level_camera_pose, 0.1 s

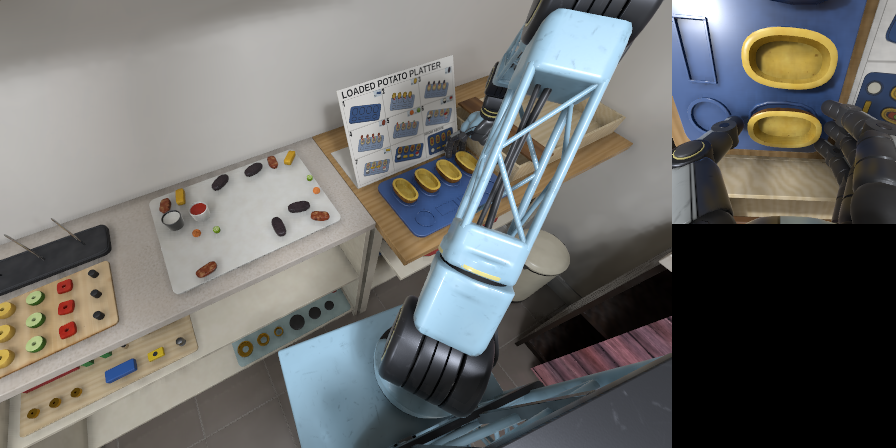R 440 721 762, 0 100 0, -49 0 87, 111, tips 0 -67 176, 30 57 178, 0 67 178, -30 57 178. Camera 761, 0 82 57, 100 0 0
R610680441500600500451500587111t500500500i500500500m500500500r500500500

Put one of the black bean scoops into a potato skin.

Rt500499500i500507500m500499500r500507500
